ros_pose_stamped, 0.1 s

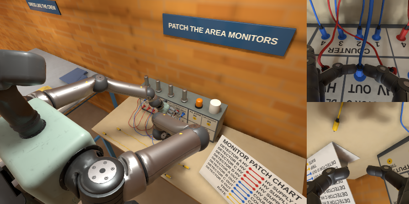R 549 -213 152, 40 -41 -82, 77 64 6, 26, tips 0 -23 129, 23 101 131, 0 21 131, -23 100 132. L 746 21 171, 54 -5 -84, 8 100 0, 8, tips 0 17 130, 23 -84 143, 0 -9 131, -23 -78 145. Base. Camera 35 -467 1071, 56 48 -68, 59 -80 -9
right_pose: {position: {x: 0.5487, y: -0.2127, z: 0.1524}, orientation: {x: 0.412, y: 0.860, z: -0.102, w: 0.283}}
right_gripper: {position: 0.0263}
right_thumb: {thumb_x: 0.0000, thumb_y: -0.0227, thumb_z: 0.1289}
right_index: {index_x: 0.0230, index_y: 0.1011, index_z: 0.1306}
right_middle: {middle_x: 0.0000, middle_y: 0.0214, middle_z: 0.1310}
right_ring: {ring_x: -0.0230, ring_y: 0.0997, ring_z: 0.1318}
left_pose: {position: {x: 0.7464, y: 0.0211, z: 0.1713}, orientation: {x: 0.040, y: 0.959, z: -0.014, w: 0.281}}
left_gripper: {position: 0.0083}
left_thumb: {thumb_x: 0.0000, thumb_y: 0.0168, thumb_z: 0.1299}
left_index: {index_x: 0.0230, index_y: -0.0837, index_z: 0.1433}
left_middle: {middle_x: 0.0000, middle_y: -0.0092, middle_z: 0.1308}
left_ring: {ring_x: -0.0230, ring_y: -0.0778, ring_z: 0.1452}
base: {forward: 0.0000, left: 0.0000, turn_left: 0.000}

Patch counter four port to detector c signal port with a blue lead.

right_pose: {position: {x: 0.5490, y: -0.2126, z: 0.1523}, orientation: {x: 0.412, y: 0.860, z: -0.102, w: 0.283}}
right_gripper: {position: 0.0265}
right_thumb: {thumb_x: 0.0000, thumb_y: -0.0228, thumb_z: 0.1294}
right_index: {index_x: 0.0230, index_y: 0.1033, index_z: 0.1285}
right_ring: {ring_x: -0.0230, ring_y: 0.1042, ring_z: 0.1274}
left_pose: {position: {x: 0.7522, y: 0.0222, z: 0.1696}, orientation: {x: 0.040, y: 0.959, z: -0.015, w: 0.281}}
left_gripper: {position: 0.0004}
left_thumb: {thumb_x: 0.0000, thumb_y: -0.0021, thumb_z: 0.1168}
left_index: {index_x: 0.0230, index_y: -0.0886, index_z: 0.1398}
left_middle: {middle_x: 0.0000, middle_y: 0.0178, middle_z: 0.1098}
left_ring: {ring_x: -0.0230, ring_y: -0.0772, ring_z: 0.1447}
base: {forward: 0.0001, left: 0.0001, turn_left: 0.000}
